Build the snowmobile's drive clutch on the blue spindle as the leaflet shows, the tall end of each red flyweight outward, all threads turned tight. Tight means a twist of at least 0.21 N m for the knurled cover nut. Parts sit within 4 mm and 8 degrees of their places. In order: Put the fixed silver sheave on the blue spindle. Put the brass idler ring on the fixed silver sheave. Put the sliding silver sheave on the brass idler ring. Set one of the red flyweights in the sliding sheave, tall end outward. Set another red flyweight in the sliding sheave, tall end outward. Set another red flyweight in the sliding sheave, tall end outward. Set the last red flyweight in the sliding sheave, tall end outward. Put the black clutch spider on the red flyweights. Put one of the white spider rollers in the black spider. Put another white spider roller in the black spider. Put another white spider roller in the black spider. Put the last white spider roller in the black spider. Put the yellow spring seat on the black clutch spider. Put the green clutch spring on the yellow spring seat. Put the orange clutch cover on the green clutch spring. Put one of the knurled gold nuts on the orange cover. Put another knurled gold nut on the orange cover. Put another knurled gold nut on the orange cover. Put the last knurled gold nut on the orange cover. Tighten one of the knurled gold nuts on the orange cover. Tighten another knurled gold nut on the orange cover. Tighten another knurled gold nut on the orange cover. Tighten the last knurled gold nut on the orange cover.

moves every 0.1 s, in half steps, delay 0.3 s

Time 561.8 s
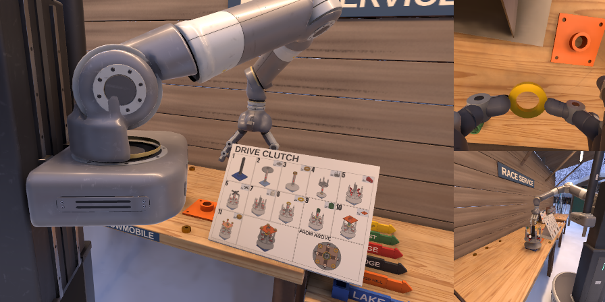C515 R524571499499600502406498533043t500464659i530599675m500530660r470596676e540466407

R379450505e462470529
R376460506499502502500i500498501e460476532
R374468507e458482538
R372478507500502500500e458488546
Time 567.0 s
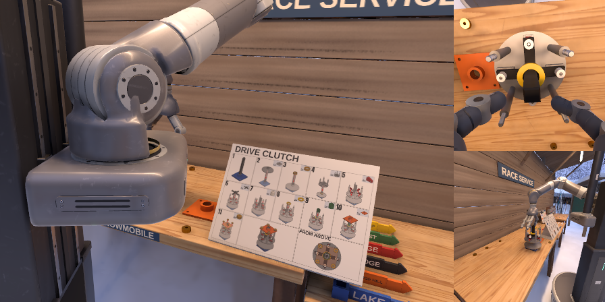C515 R454561507497600499419499559059t500457666i530624657m500540667r470624658e513460434

R587456536495572507500e522498480
R594468534497572508500
R600480528497570508500
R604488525499568508500
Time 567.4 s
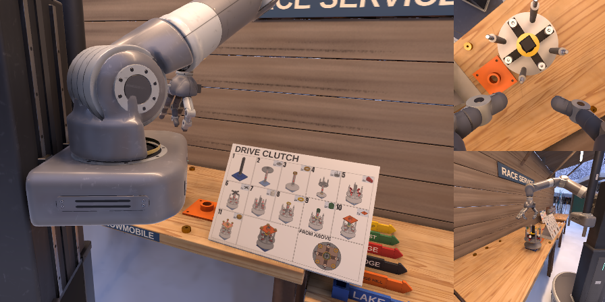C515 R470549516491600498464499593058t500458665i530625657m500540667r470625657e517458430

R608498520501568509500e539514469
R612506513502566507500e542516466
R612514507504564508500e541514464
R611522504504564506500e539516463
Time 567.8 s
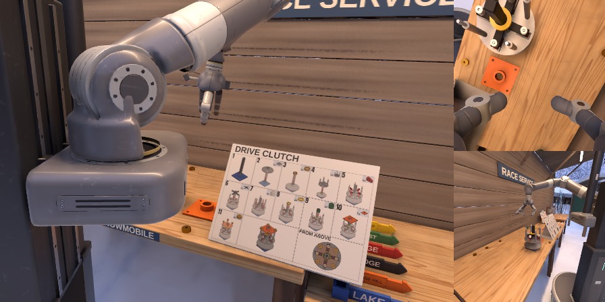C515 R493546522484599503518500598058t500458665i530624657m500540667r470625657e524460424

R611530500505562504500e539518463
R610536496505560504500e537520462
R611544494507560505500
R607548492507560505500
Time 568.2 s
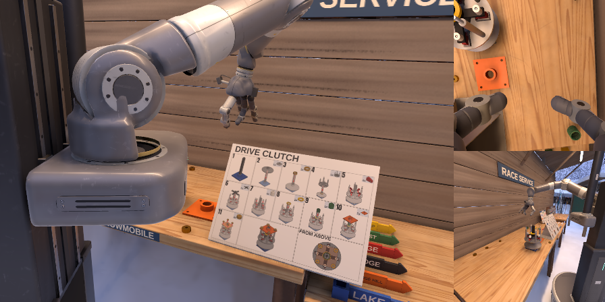C515 R518550523483598514563500578058t500458665i530624657m500540667r470625657e533464417

R605554492508560503500
R602558490508560501500
R597564491508560501500e523528483
R596568494508560501500e521534490
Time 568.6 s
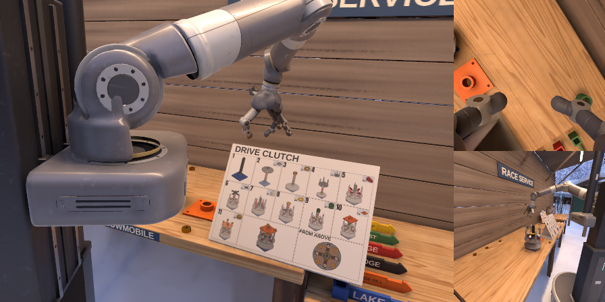C515 R543561522489596525591500541058t500458665i530624657m500540667r470625657e539469410

R591574501507558498500e513538505
R587578506507558498500
R580584514508556496500
R577588524508552496500
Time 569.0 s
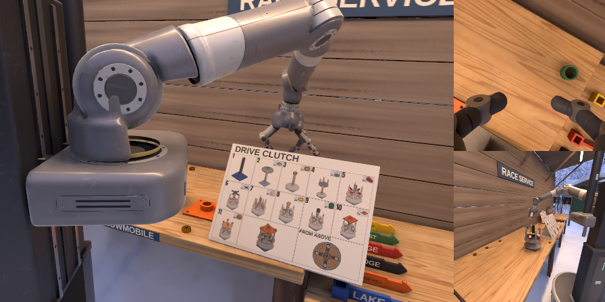C515 R565576521501595532600501495058t500458665i530624657m500540667r470625657e544476409

R570590536506538496500
R561588548504526495500
R542572547501514496500
R524550539501504496500
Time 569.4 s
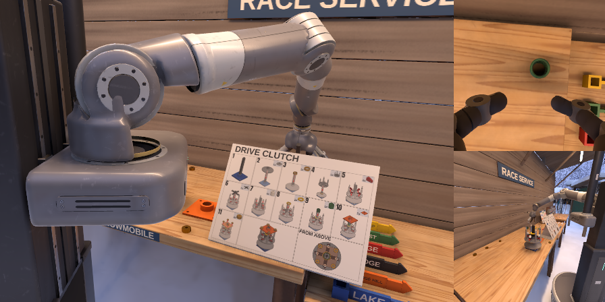C515 R582596526513593533591502459058t500458665i530624657m500540667r470625657e542491418

R511524523
hold
hold
hold
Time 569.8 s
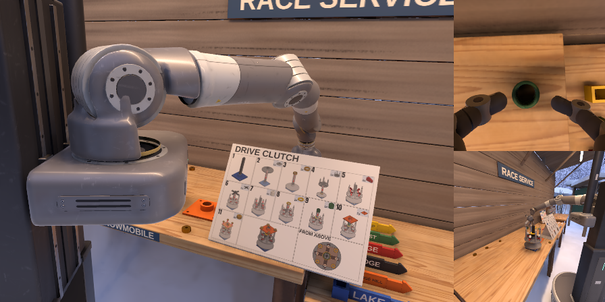C515 R589608533517593533588501453058t500458665i530624657m500540667r470625657e537507428

hold
hold
hold
hold
hold
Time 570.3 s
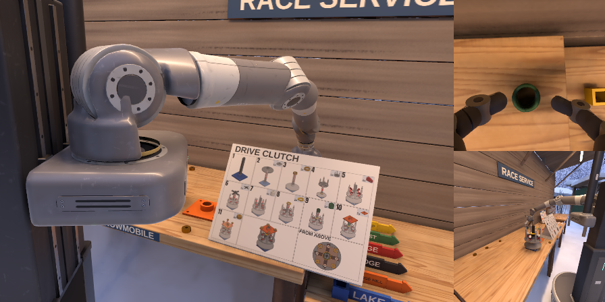C515 R589607534517593533588500453058t500458665i530624657m500540667r470625657e537507428

R497518501t500505495m500494493
R497536503t500505493
R497542503498502499500t500504494m500495495
R502534501m500496498
R500524500t500501499m500496500
R500514500t500501500m500495500
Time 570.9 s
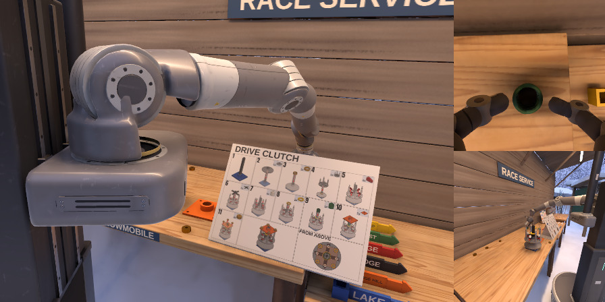C515 R589613534517593533588500453048t500462660i530624657m500534661r470625657e535512430

R500506500t500503501m500495500
Rt500503501m500500499
Rt500500501m500498499
Rt500502500i500496503m500493497r500496504
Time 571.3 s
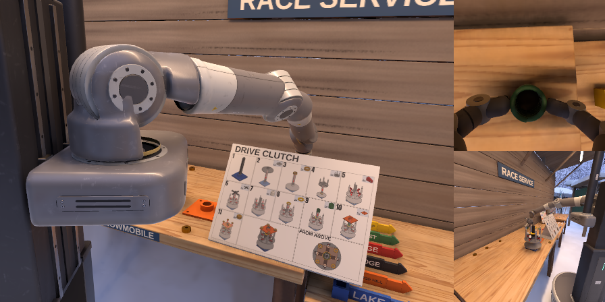C515 R589618534518593532588500452042t500464657i530624657m500530660r470625657e534515431

Rt500505498i500493506m500488495r500493506
R499496497t500506498i500492506m500488495r500493506
R491482484t500506497i500492506m500489496r500492506e525472473
R483464470500498500500t500509497i500492506m500488497r500492506e539438457
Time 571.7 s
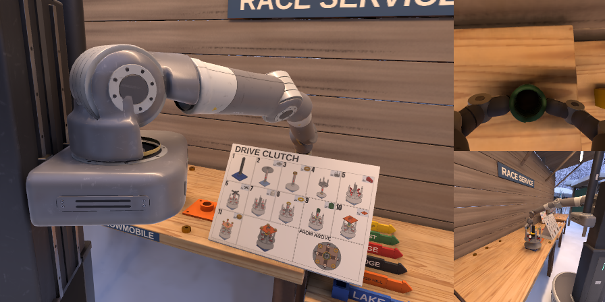C515 R589617534518593532588500452039t500465658i530621660m500528659r470621660e534515431

R466448464502488501500i500492505r500492506
R445440463500478500500i500492505m500488496r500492505
R424436464499466502500t500508497i500492505m500487495r500492505
R410432467499454502500i500492505r500494504
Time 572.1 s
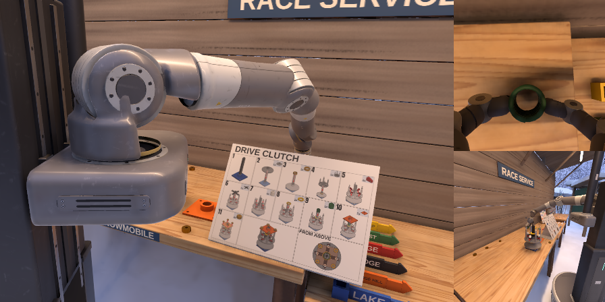C515 R585611529517593534590500456038t500466658i530611668m500527660r470612667e541503423

R400430470499452502500i500492505r500493504
R394432474499456502500i500493503r500496502e508442454
R389434477497458503500e504452459
R387436476497460503500i500497501r500498501
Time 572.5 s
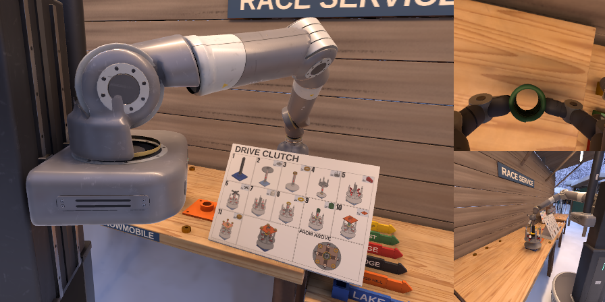C515 R566596522507592538599499485038t500466658i530601674m500527661r470603673e545484411

R387438478499460502500
R384442479499462502500
R383444481499462504500i500498501r500498501e492466482
R382446480499462504500e493474485
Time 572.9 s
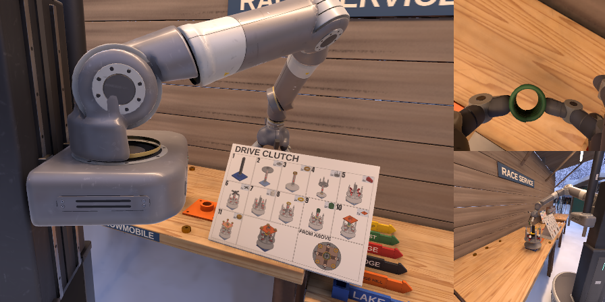C515 R541582516496593537599499515038t500466658i530596676m500527661r470600675e544472403

R382448480499462502500e490476492
R381448482499462502500e487476500
R379452481499462502500e487480506
R379456481499460502500e487486512
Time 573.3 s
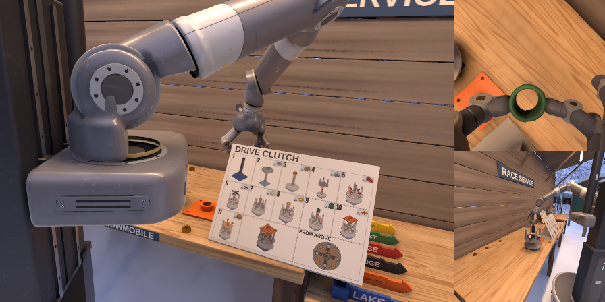C515 R515570511485593534591499542038t500466658i530595676m500527661r470598675e541463400

R376458483497460503500e486492520
R378462483499458504500e483496528
R378468485499454502500e483502536
R380474486499450502500e481510546
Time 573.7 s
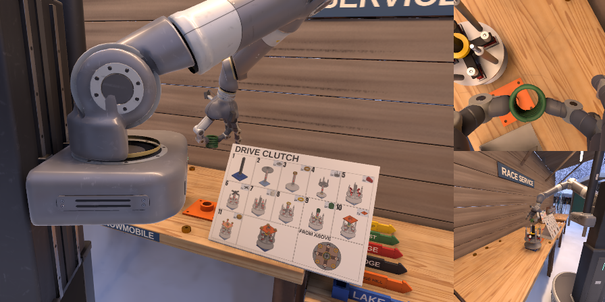C515 R488560507476593528574500567038t500466658i530594676m500527661r470598675e538459403

R386484490499450502500e480518554
R398494495499454502500e479524558
R422510499499468502500e480522550
R449518505500486500500e484518537
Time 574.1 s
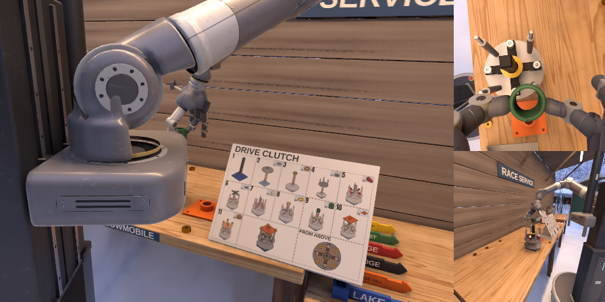C515 R461555504467593517545500589038t500466658i530594676m500527660r470598675e533460412

R478514503500496500500e493510519
R496504501
hold
hold
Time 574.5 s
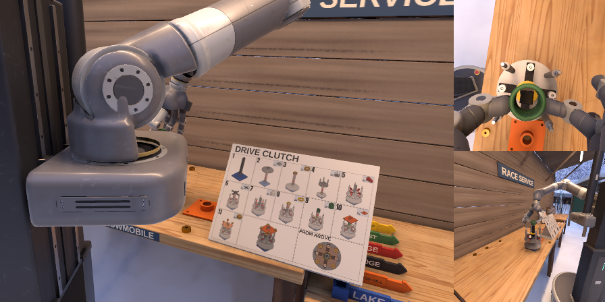C515 R449558504465593511531500595037t500466658i530594676m500527660r470598675e529464421

R503498497503500503500
R506498496504500506500
R505500498
R503504499
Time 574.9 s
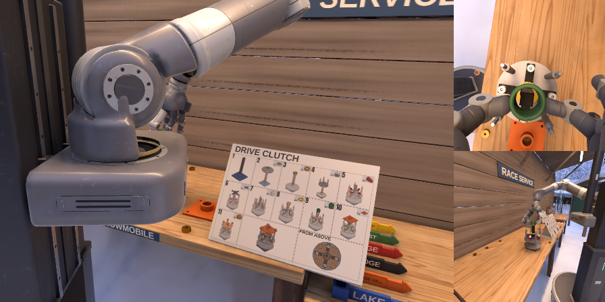C515 R449558504464593512531500595037t500466658i530594676m500527660r470598675e530464420

R500508500
R500510500
R501514498
R500516500
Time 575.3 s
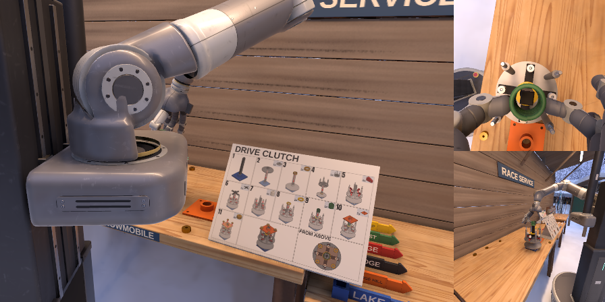C515 R450559503462592513531499595037t500466658i530594676m500527660r470598675e532465419

R498510499
hold
hold
hold
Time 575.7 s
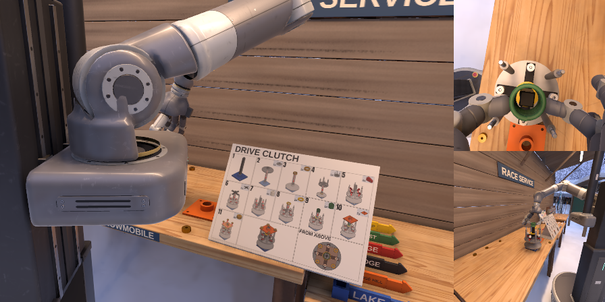C515 R450562504462592513531499595037t500466658i530594676m500527660r470598675e532466420

R500512500
R500528500
R500542500
R500550500502500501500
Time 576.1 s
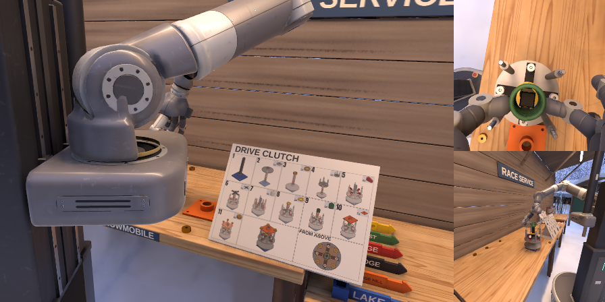C515 R450563503462592513531499595037t500466658i530594676m500527660r470598675e532467420

R501546498e507528509
R501536498
R500526500
R500516500
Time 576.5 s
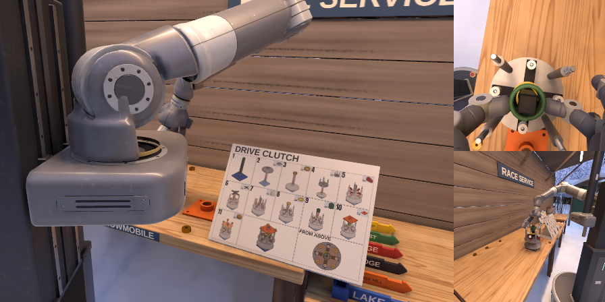C515 R450574503462592513531499595037t500466658i530594676m500527660r470598675e532472423

R501508498
hold
hold
R500502500t500504498m500494498
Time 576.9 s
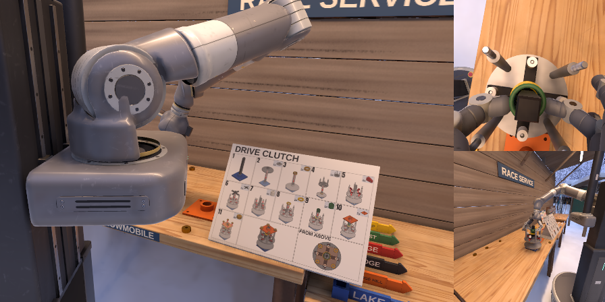C515 R450578503462592514531499595037t500466658i530594676m500527660r470598675e533474424

Rt500499500m500499500
Rt500498500m500501500
Rt500497500m500503500
Rt500497501m500504500
Rt500495504i500509496m500510504r500508496
Rt500493511i500519490m500510510r500515491
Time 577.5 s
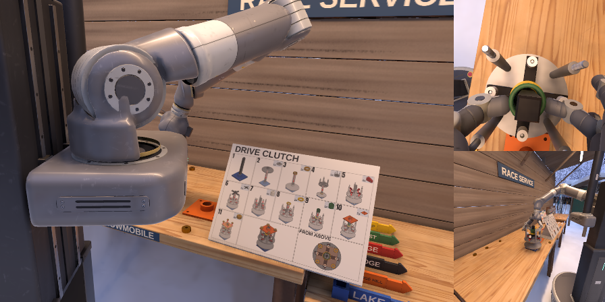C515 R450578503462592514531499595041t500464658i530594676m500528661r470598675e533474424

R500494500i500519489m500509509r500515491
R500474500i500515490m500505506r500512491
R501450498500502500500t500498503i500511491r500510492
R510432495499504497500t500496502i500509492r500509492
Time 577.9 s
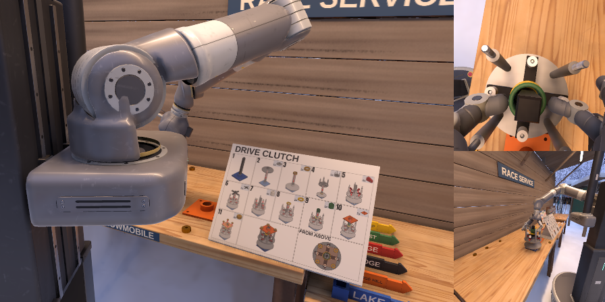C515 R450578503462592513531499595058t500458665i530608670m500539668r470608670e533474424

R526424493496508492500t500499500i500506494r500508494e491446471
R552434485493514485500t500503498i500504496e488438464
R577456477489518479500t500503498e484436462
R591500473489520479500e487456472
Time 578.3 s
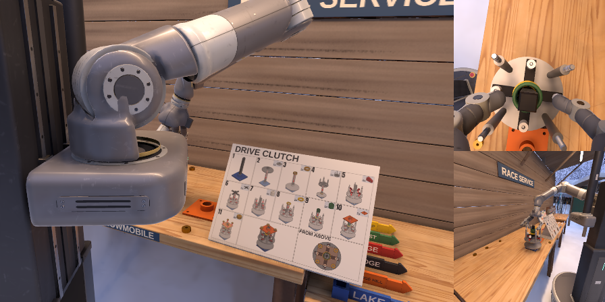C515 R452566503464592514533499594066t500453671i530621660m500542671r470621660e532465419

R594546475489520479500i500501500e494480487
R587582477488516481500e500506506
R576604479489514483500e503524522
R562618482490514486500e502536535
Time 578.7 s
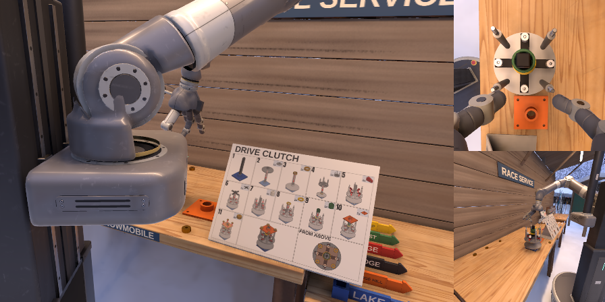C515 R469561498480597511546499589063t500456669i530624657m500542672r470624657e529455412

R554622486492512486500e499546544
R543624488492512486500e497554550
R533618491494510487500e494558551
R519596494496506492500
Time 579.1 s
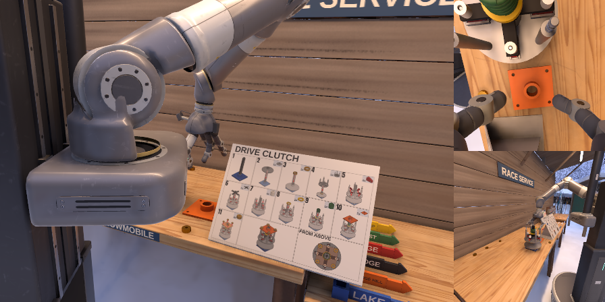C515 R485585493492600504556501583063t500456669i530625657m500542672r470624657e530463419

R508568496498504495500
R503536497
hold
hold
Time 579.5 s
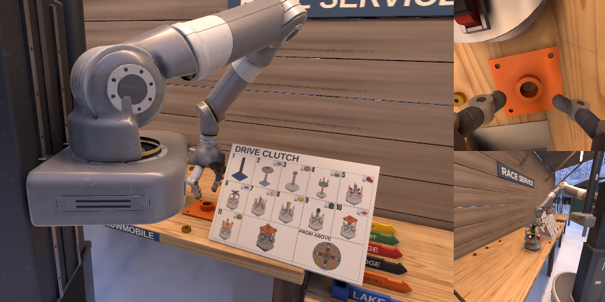C515 R492608492498600500561501579063t500456669i530625657m500542672r470624657e529474428

hold
R500516500t500502498m500496494
R502530501t500505492m500495492
R502534501m500495493
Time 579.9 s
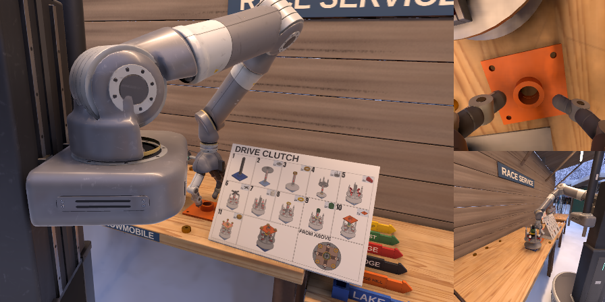C515 R492611491500600500562500579063t500456669i530625657m500542672r470624657e529475429

R500530500m500496494
R498522499t500501497m500495496
R500514500t500501498
R500508500t500501497m500496499
